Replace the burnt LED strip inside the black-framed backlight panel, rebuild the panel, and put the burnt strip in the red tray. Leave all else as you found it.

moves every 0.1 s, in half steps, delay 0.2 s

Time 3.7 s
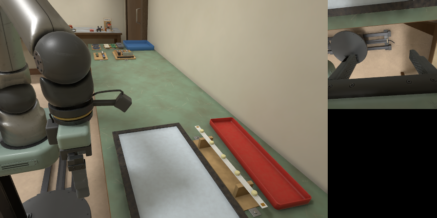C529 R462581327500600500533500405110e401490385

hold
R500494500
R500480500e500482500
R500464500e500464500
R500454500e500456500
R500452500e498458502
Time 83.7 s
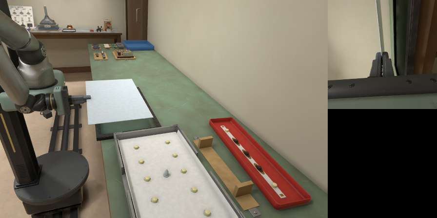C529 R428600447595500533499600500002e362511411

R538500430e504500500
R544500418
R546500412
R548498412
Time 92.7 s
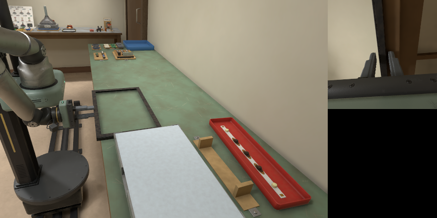C529 R430616447595500532500600500025e364530402

hold
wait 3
R500498500
R500486500
R500470500
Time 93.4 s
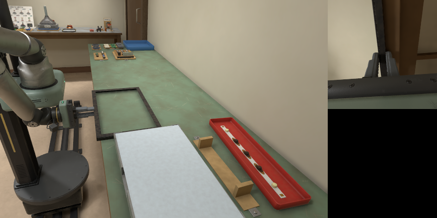C529 R430616447595500532500600500014e364530402

R500452502e486450522
R500440500
R500442500
R500454500
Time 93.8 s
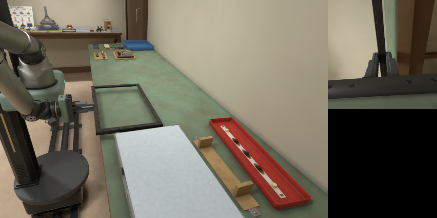C529 R430608448595501532499600500014e362523405

R500472500
R500488500
hold
hold
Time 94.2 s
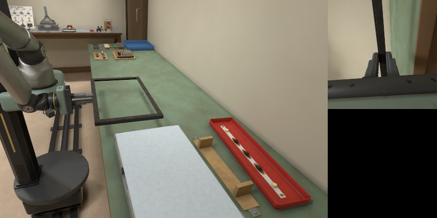C529 R430600448595501532500600500014e361512411

hold
R512500474
R526498444502500498500
R536498424502500496500
R542500412
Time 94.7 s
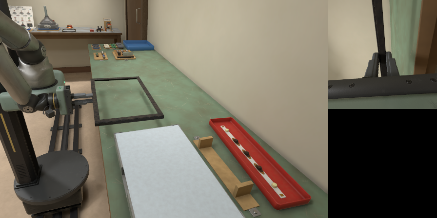C529 R431599445595500532500600500014e361511412

R544500406
R544498404e506516490
R546498404500502496500
R544500404
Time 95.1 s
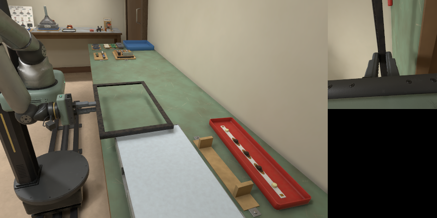C529 R439599429594499533501600501014e364512411

R544500406502500496500
R544500406
R544500406
R544498404500502498500
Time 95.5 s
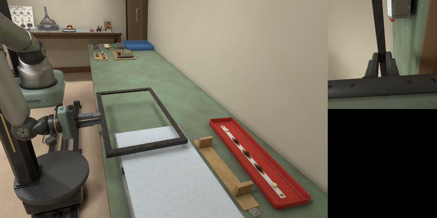C529 R450599406594497533503600501014e367518408

R544500404500502496500
R544500406
R544500404502502498500
R544500404502502496500
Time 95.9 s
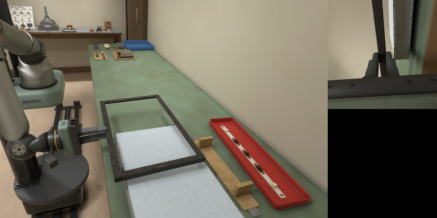C529 R460599385594496533504600501014e371527404

R544502404
R544502406
R542500414
R536502422502502496500
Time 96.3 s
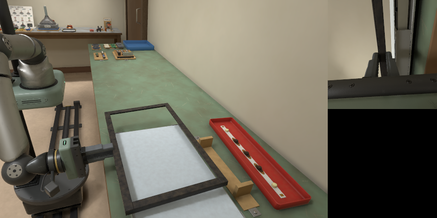C529 R470599363594494533506600502014e378542401

R524512446
R512524474
R504522490
R502522496
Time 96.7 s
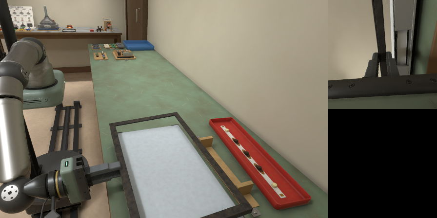C529 R478600347594493533506600503014e385565400

R502514500
R500506500
hold
hold
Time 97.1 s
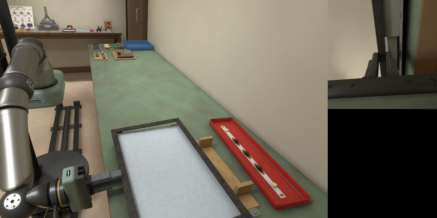C529 R478604346594493533507600503014e386572401

hold
R506500502
R510502504500500500500
R508508504498500506500
R500512500496500510500
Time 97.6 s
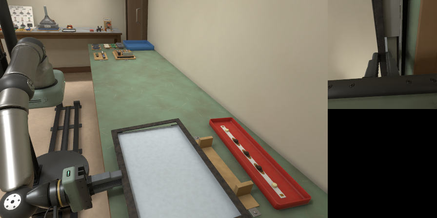C529 R479604346594493533507600503014e386573401

R500510500
R500506500498500504510
hold
R500500500
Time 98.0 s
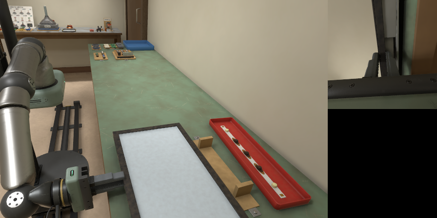C529 R479606346594498533502600501014e387572401

hold
hold
hold
R484500496
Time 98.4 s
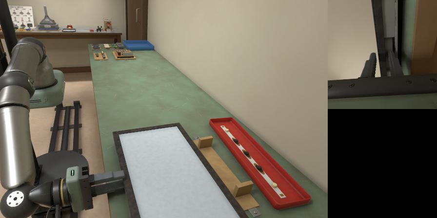C529 R479606346594499533501600500024e387571401

R470500490
R468500488
R472498492
R464488496
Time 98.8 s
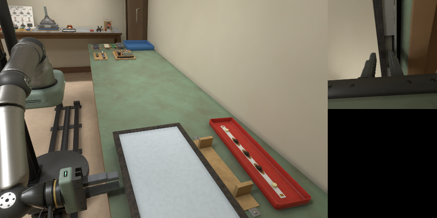C529 R475606345595499533501600500024e385570400

R454476502500500500535
R446466508
R438464510
R446468508
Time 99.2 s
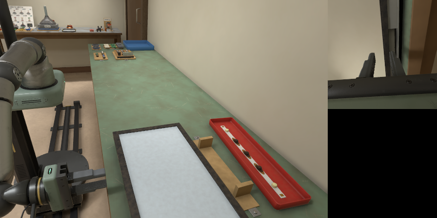C529 R466603345595499532501600500045e379562399

R460476504
R480488504
R492496502
R500500500
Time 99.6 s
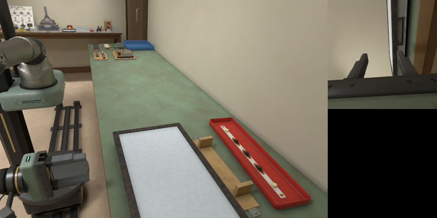C529 R456597346595499532501600500059e372549398

hold
hold
hold
hold
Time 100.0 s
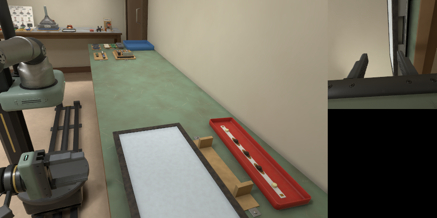C529 R456596346595499533501600500059e371548398

hold
hold
hold
hold
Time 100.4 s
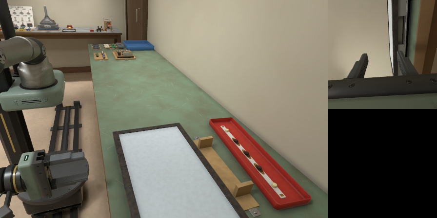C529 R456596346594499533501600500059e371549398

hold
hold
hold
hold
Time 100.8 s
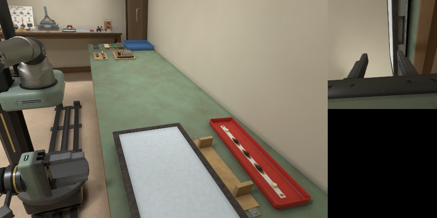C529 R456596346594499533501600500059e371549398

done
